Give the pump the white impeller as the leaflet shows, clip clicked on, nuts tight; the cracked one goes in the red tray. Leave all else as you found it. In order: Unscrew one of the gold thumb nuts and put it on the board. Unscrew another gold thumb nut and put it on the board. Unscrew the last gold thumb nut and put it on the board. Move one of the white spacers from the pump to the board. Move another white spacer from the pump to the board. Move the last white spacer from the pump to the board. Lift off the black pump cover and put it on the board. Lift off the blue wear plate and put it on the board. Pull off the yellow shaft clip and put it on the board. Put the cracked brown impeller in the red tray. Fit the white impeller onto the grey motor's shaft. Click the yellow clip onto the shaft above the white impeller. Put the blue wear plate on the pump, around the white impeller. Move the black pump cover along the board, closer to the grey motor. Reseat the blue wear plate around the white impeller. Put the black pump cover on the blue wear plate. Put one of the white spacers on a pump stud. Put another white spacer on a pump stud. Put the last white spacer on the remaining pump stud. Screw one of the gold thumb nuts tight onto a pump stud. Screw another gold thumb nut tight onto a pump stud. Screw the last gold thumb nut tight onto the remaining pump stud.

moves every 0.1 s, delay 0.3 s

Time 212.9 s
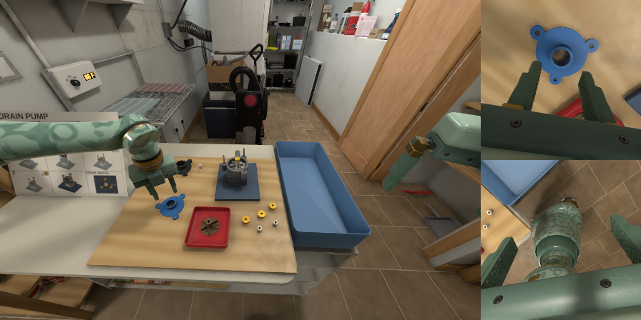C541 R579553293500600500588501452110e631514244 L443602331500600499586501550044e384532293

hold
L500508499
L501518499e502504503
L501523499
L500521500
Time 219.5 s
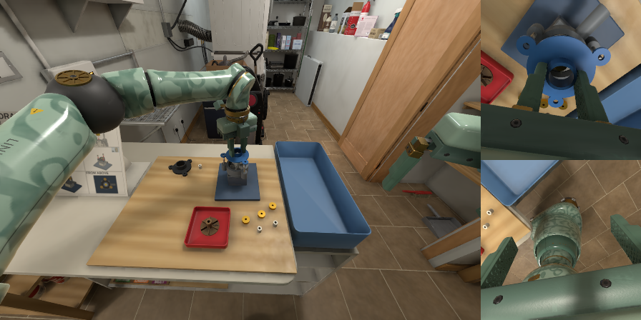C541 R579553293500600500588501453110e631514244 L499582359500600499586500550033e441523317

L500500499
L500501499
L499502499
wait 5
L499502500
L500502500
hold
L500502499
hold
L500502498
L499501498
hold
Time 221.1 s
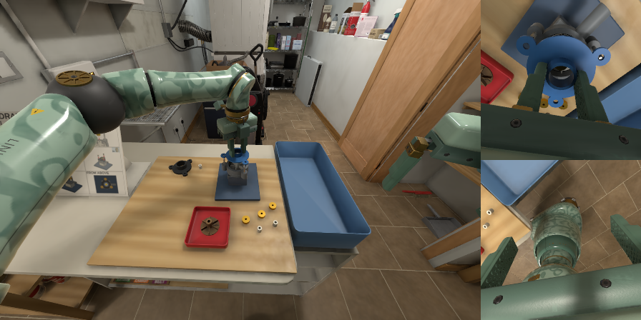C541 R579553293500600501588501453110e631514244 L499582359500600499586500550033e441523317

L498502499
L498502501
hold
L499502502
L499502502
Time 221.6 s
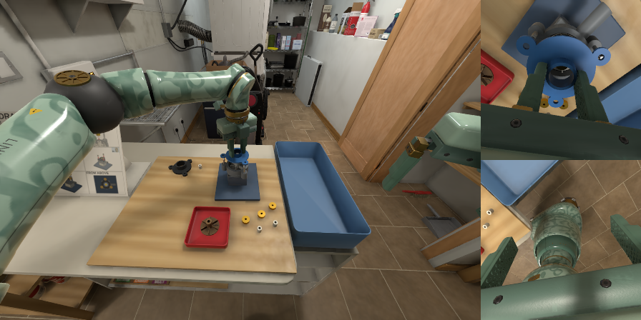C541 R579553293500600501588501453110e631514244 L499582359500600499586500550033e441523317

L500501502
L501502502
L502502501
L502502499
L502501498
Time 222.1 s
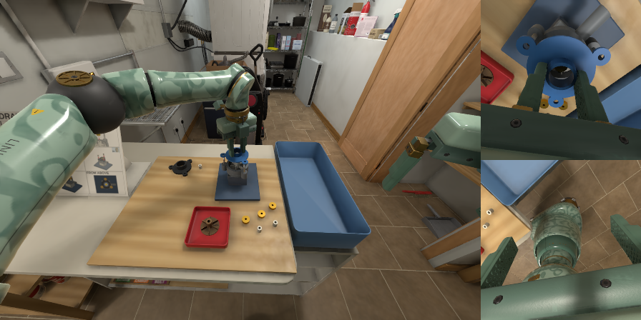C541 R579553293500600501588501453110e631514244 L499582360500600499586501550033e442523317

L502501497
L502501496
L502502497
L500501498
L499501498
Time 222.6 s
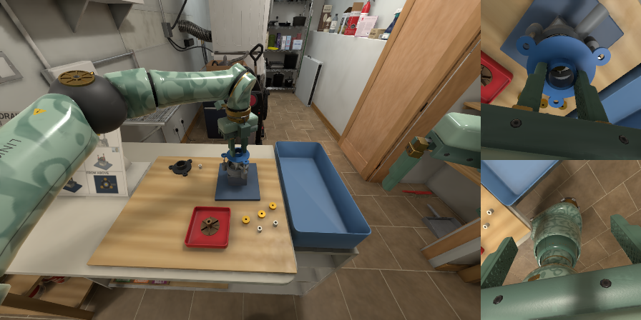C541 R579553293500600500588501453110e631514244 L500582359500600499587501550033e442523317

L497501499
hold
L498501499
L497502499
hold
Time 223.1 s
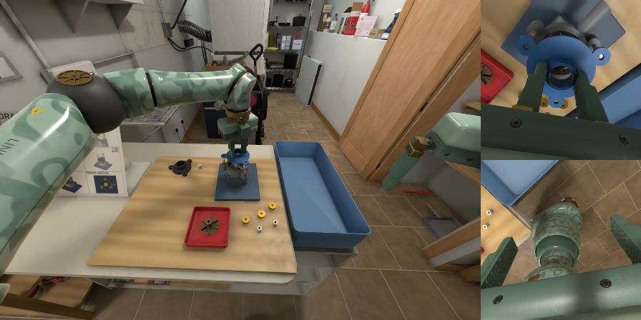C541 R579553293500600501588501453110e631514244 L499582359500600499586501550033e442523317

L497501499
L497501500
L498501502
hold
L499502501
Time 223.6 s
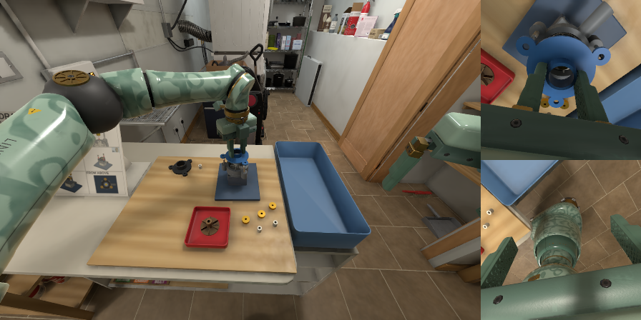C541 R579553293500600501588501453110e631514244 L499582358500600499586500550033e441523317

L499501501
L500501502
L500502502
L500502503
L501502504
hold
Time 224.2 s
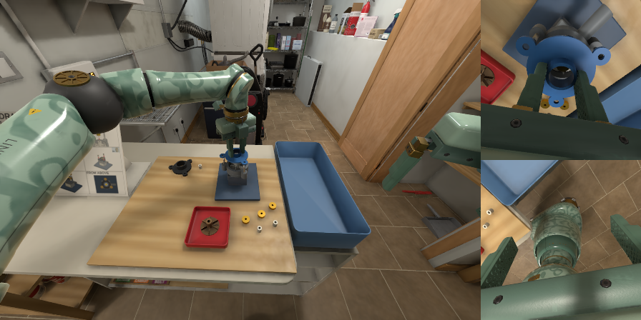C541 R579553293500600501588501453110e631514244 L499582359500600499587500550033e441523317

L501501501
L501501500
L502501499
hold
L502501499
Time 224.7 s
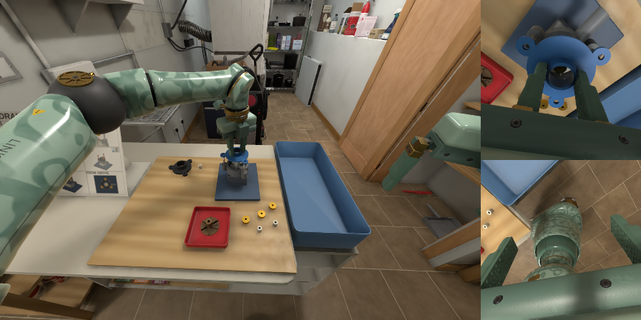C541 R579553293500600501588501453110e631514244 L499582360500600499586500550033e442523317

L502501498
L502501498
L502502497
L503501497
L503501497
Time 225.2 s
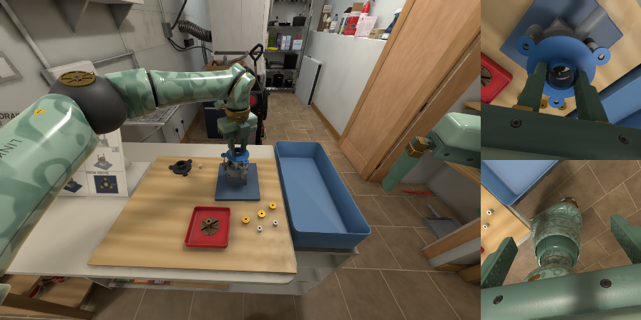C541 R579553293500600500588501453110e631514244 L500582360500600499586501550033e443523317

L501501497
L499501498
hold
L498501500
L498501499
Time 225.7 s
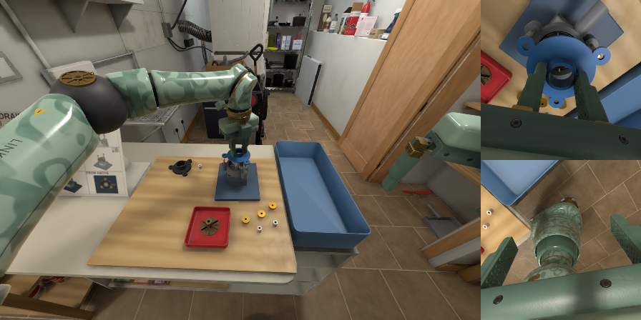C541 R579553293500600500588501453110e631514244 L500582359500600499586501550033e443523317

L497501499
L498501498
L498501499
hold
L498502499
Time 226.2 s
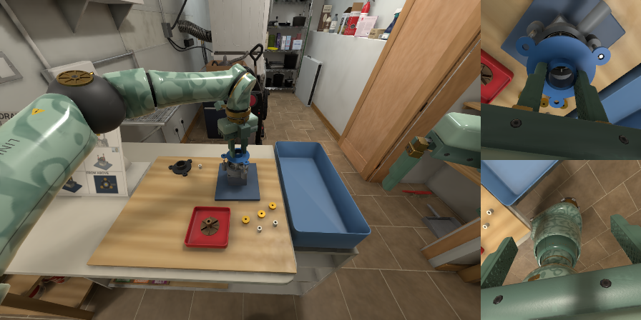C541 R579553293500600501588501453110e631514244 L500582359500600499586501550033e442523317

hold
L498501499
hold
L498501500
L497502501
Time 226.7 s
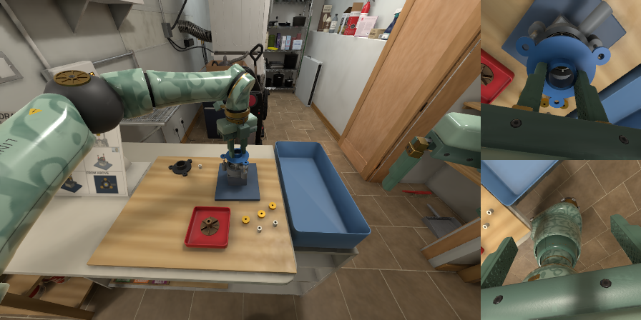C541 R579553293500600501588501453110e631514244 L499582358500600499586500550033e441523317

hold
L498501502
hold
L499502502
L499501502
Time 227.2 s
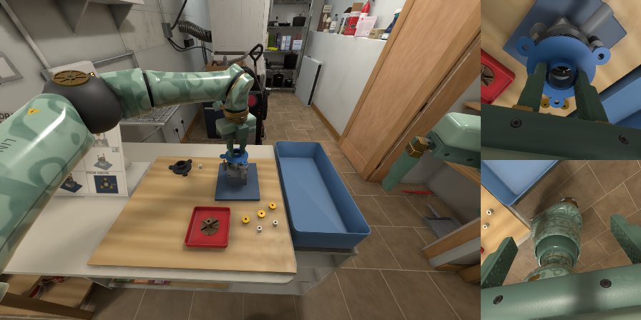C541 R579553293500600501588501453110e631514244 L498582359500600499586500550033e440523317

L500501502
L500502503
L501502502
L501501501
L502501501
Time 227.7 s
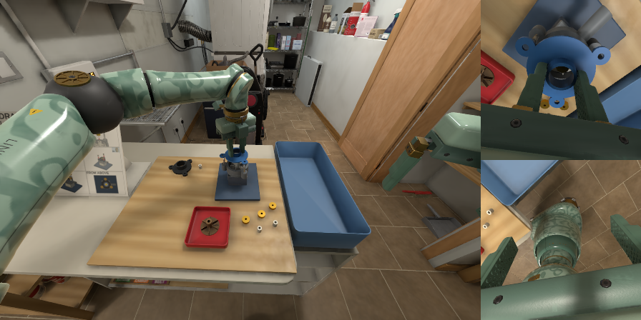C541 R579553293500600501588501453110e631514244 L498582360500600499586500550033e441523317

hold
L502501500
L502501499
hold
L502501499
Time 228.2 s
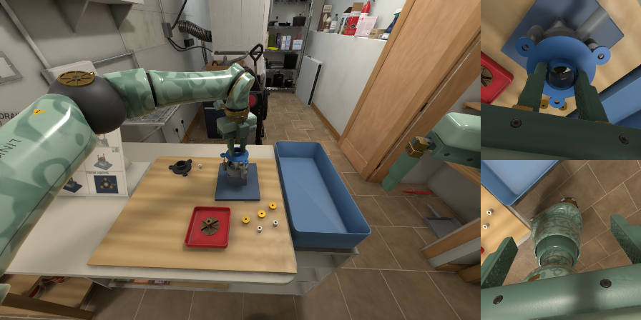C541 R579553293500600500588501453110e631514244 L499582360500600499586501550033e442523317

L502501498
L501501498
L500501498
L500501498
L499501497
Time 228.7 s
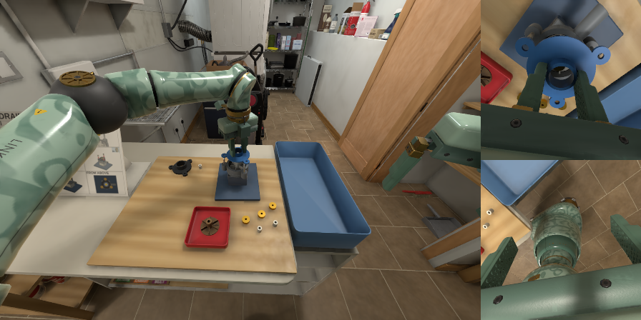C541 R579553293500600501588501453110e631514244 L500582360500600499586501550033e442523317

L498501497
hold
L498501500
L498501501
L498501501500501500500
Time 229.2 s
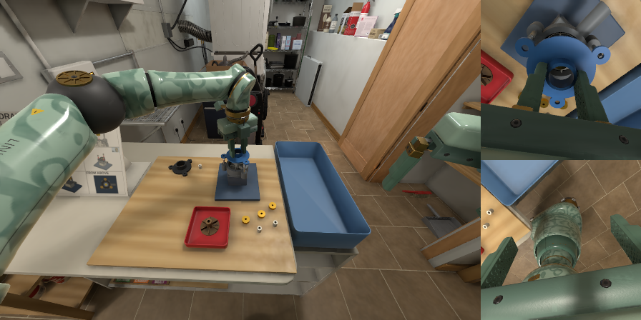C541 R579553293500600501588501453110e631514244 L499582359500600499586500550033e441523317

L499501501500502500500
L500501501500500500500
L500501500500497500500
L500501500500496500500
L500501500500499500500
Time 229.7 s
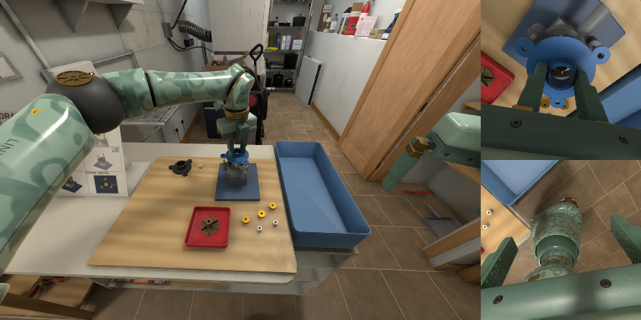C541 R579553293500600501588501453110e631514244 L499582359500600499587500549033e441523317

L501501500500503500500
L500501500500504500500
L500501499500501500500
L500501500500498500500
L501501500500497500500
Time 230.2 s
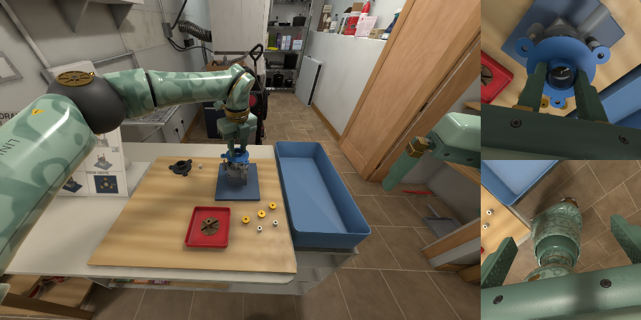C541 R579553293500600501588501453110e631514244 L499582359500600499587500550033e442523317

L500501499
L500501499500501500500
L500501499500504500500
L500501499500503500500
L500501499500499500500
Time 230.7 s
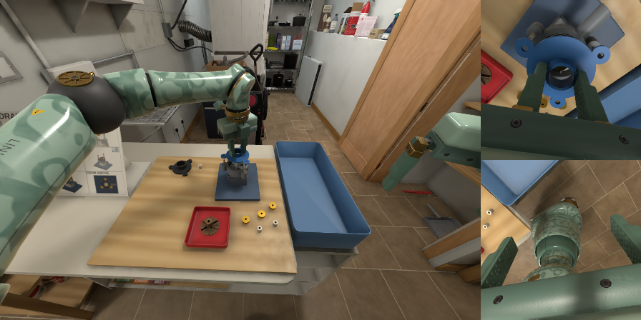C541 R579553293500600501588501453110e631514244 L499582359500600499586500551032e442523317

L500501499500496500500
L499501499
L499501500500501500500
L498501500500504500500
hold
